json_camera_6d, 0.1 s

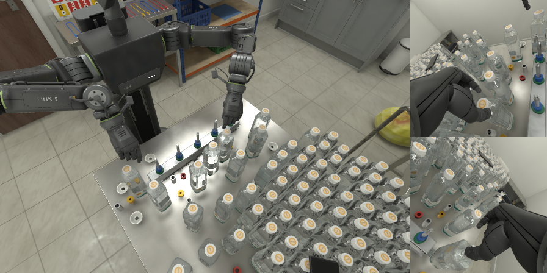R -226 58 643, -9 63 77, 68 61 -42, 26, tips 13 12 105, 13 66 106, 5 36 62, -8 34 56, -18 33 50. L 69 -56 739, -17 55 81, 4 -82 57, 21, tips 13 -16 105, 13 -63 106, 5 -36 62, -8 -34 55, -18 -33 50. Base. Camera 823, 3 -57 -82
{"right": {"position": [-0.226, 0.058, 0.643], "rotation": [0.732, -0.481, 0.482, 0.675, 0.606, -0.421], "gripper": 0.026, "thumb": [0.013, 0.012, 0.105], "index": [0.013, 0.066, 0.106], "middle": [0.005, 0.036, 0.062], "ring": [-0.008, 0.034, 0.056], "little": [-0.018, 0.033, 0.050]}, "left": {"position": [0.069, -0.056, 0.739], "rotation": [-0.985, -0.125, -0.118, 0.037, -0.822, 0.568], "gripper": 0.021, "thumb": [0.013, -0.016, 0.105], "index": [0.013, -0.063, 0.106], "middle": [0.005, -0.036, 0.062], "ring": [-0.008, -0.034, 0.055], "little": [-0.018, -0.033, 0.050]}, "base": [0.000, 0.000, 0.000]}

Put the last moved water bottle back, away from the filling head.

{"right": {"position": [-0.255, 0.081, 0.637], "rotation": [0.698, -0.456, 0.552, 0.700, 0.596, -0.392], "gripper": 0.026, "thumb": [0.013, 0.013, 0.105], "index": [0.013, 0.066, 0.106], "middle": [0.005, 0.036, 0.062], "ring": [-0.008, 0.033, 0.056], "little": [-0.017, 0.033, 0.050]}, "left": {"position": [0.069, -0.056, 0.739], "rotation": [-0.985, -0.125, -0.117, 0.037, -0.823, 0.567], "gripper": 0.021, "thumb": [0.012, -0.016, 0.105], "index": [0.013, -0.063, 0.106], "middle": [0.005, -0.036, 0.062], "ring": [-0.008, -0.034, 0.054], "little": [-0.017, -0.033, 0.049]}, "base": [0.000, 0.000, 0.000]}
